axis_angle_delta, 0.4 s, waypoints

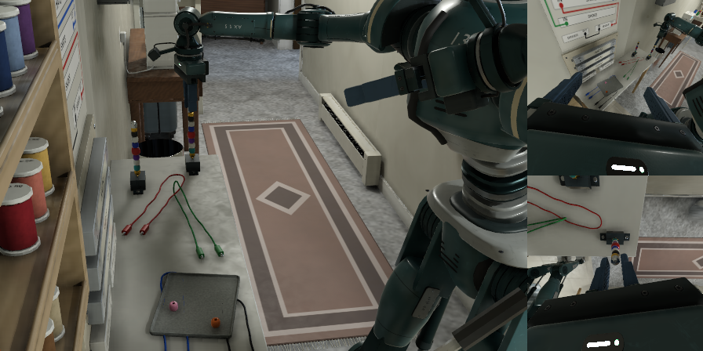R 400 -649 175, 0 -1 -100, 10 -99 1, 21. L 339 227 485, 46 -77 -43, -88 -48 -9, 110. Base. Camera 701 879 719, -28 -86 -43, -95 30 2

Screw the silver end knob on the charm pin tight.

right position: 0.0 0.0 0.0; rotation: 0.00 0.01 1.00 50.5
left position: 0.0 0.0 0.0
base: 0.0 0.0 0.0
